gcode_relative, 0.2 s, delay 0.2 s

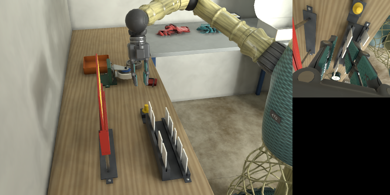R 661 -256 227, 1 26 -97, -100 5 0, 30. Camera 852 671 762, -19 -82 -55, -97 23 -1

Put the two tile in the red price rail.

G91 G1 X-33.0 Y10.1 Z-30.8
